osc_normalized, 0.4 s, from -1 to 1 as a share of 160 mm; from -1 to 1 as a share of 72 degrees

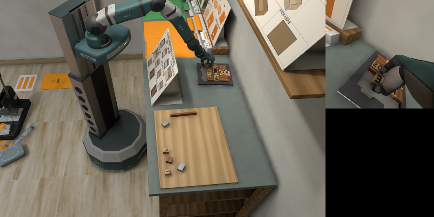R 568 428 49, -5 11 -99, 87 49 0, 15, tips 16 26 124, 15 66 126, 7 45 63. Base. Camera 965 -842 1172, -32 55 -77, 86 51 0

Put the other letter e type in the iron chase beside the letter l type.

[0.002, -0.004, -0.101, -0.005, -0.014, 0.010, 1.00, 0.000, 0.000, 0.000, 0.000, 0.000, 0.000, 0.000, 0.000, 0.000, 0.000, 0.000, 0.000]
